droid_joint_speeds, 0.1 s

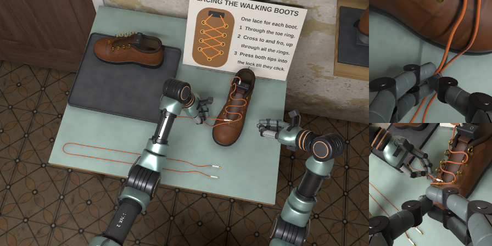R joints 59 4 82 55 -108 83, 652 -91 983, 28 74 -61, 68 -60 -42, 0, tips 0 -6 145, 12 3 146, -12 3 146. L joints 62 -3 52 23 -104 25, 701 112 803, 13 -41 -91, -97 -26 -2, 0, tips 0 5 146, 12 -2 147, -12 -2 147. Torso joints 490. Base. Camera 150 20 2144, 35 11 -93, 31 -95 1

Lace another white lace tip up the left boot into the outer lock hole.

[0.00, 0.00, 0.00, 0.00, 0.00, 0.00, 1.00, 0.000, 0.000, 0.000, 0.000, 0.000, 0.000, 0.000, 0.000, 0.000, -0.20, 0.04, 0.58, -0.03, -0.11, -0.02, 1.00, 0.000, 0.000, 0.000, 0.000, 0.000, 0.000, 0.000, 0.000, 0.000, 0.000, 0.000, 0.000, 0.00]
